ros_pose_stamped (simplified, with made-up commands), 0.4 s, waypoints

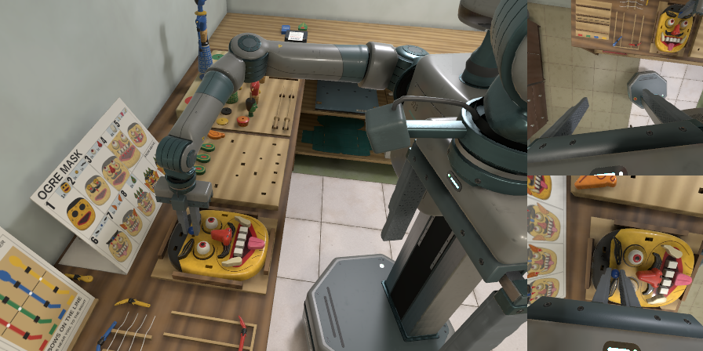R 678 0 47, 0 0 -100, -97 26 0, 19. L 377 435 468, 0 0 -100, 0 -100 0, 128. Base. Camera 564 604 795, -9 -73 -68, -99 11 2
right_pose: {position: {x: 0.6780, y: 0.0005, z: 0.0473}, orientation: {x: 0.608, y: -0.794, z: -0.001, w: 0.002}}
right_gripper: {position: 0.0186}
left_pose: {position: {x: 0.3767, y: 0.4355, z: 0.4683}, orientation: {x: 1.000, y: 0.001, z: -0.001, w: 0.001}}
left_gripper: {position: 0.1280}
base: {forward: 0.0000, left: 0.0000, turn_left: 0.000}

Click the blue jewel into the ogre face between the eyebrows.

right_pose: {position: {x: 0.6776, y: 0.0003, z: 0.0418}, orientation: {x: 0.609, y: -0.793, z: -0.001, w: 0.000}}
right_gripper: {position: 0.0005}
left_pose: {position: {x: 0.3766, y: 0.4354, z: 0.4684}, orientation: {x: 1.000, y: 0.001, z: -0.002, w: 0.001}}
base: {forward: -0.0001, left: -0.0001, turn_left: 0.000}
